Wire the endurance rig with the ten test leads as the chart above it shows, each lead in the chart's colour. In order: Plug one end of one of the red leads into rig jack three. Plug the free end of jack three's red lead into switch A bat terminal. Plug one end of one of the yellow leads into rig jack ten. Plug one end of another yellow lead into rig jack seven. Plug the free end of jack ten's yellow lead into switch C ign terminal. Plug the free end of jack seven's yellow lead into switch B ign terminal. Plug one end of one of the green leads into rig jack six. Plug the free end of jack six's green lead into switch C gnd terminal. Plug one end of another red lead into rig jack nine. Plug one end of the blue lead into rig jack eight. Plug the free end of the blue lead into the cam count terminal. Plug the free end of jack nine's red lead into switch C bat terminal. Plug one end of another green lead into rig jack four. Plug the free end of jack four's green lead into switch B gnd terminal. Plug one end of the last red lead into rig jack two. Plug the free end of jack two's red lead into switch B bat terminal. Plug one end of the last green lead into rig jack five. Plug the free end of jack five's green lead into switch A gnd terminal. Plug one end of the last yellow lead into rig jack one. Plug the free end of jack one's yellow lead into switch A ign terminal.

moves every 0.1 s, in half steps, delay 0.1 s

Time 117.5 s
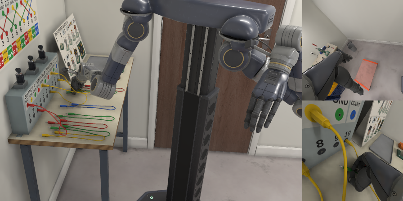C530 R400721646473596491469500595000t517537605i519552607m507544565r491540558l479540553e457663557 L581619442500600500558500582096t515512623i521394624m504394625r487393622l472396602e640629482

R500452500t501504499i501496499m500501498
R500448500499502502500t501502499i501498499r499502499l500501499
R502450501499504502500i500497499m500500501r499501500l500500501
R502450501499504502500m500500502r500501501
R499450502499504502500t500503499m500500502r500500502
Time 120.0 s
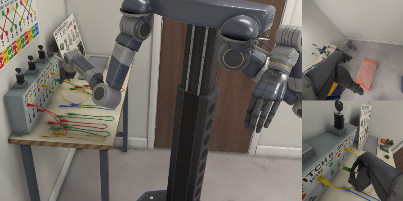C530 R394692614461592498494500600000t517536606i519553608m507544566r490542559l479541554e465658529 L581619442500600500558500582096t515512623i521394624m504394625r487393622l472396602e640629482

R500548496499506502500
R500550500499506502500
R501550503499506502500
R500550500499506502500
R499548502499506502500
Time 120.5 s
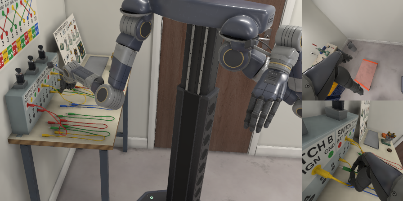C530 R394705613460592500500500600000t517536606i519553608m507544566r490542559l479541554e468659529 L581619442500600500558500582096t515512623i521394624m504394625r487393622l472396602e640629482

R493546501501506503500
R489536504501504503500
R486518502499502502500
R489504504
hold
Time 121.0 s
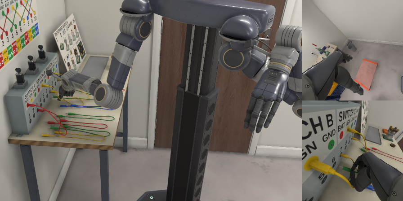C530 R391713614458591501503500600000t517536606i519553608m507544566r490542559l479541554e465658530 L581619442500600500558500582096t515512623i521394624m504394625r487393622l472396602e640629482

hold
hold
R493498501
R486498502
R486500502
R488500501
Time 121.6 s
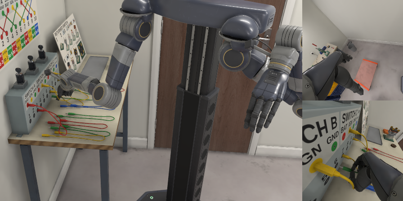C530 R389712614458591501503500600000t517536606i519553608m507544566r490542559l479541554e463658530 L581619442500600500558500582096t515512623i521394624m504394625r487393622l472396602e640629482

R488500501
R490500502
R494496499
R494490495
R494488493t502504499i501496498
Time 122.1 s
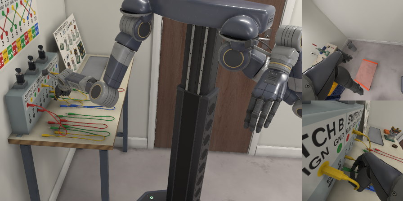C530 R386712614459591501504500600000t516536606i519553608m507544566r490542559l479541554e462657530 L581619442500600500558500582096t515512623i521394624m504394625r487393622l472396602e640629482

R494488493t502505498m500500499r500500499l500500499
R494492495i501494497m500500498r500501498
Rt501506497l500501498
Ri501493496m500500498r500501498
Rt501507497
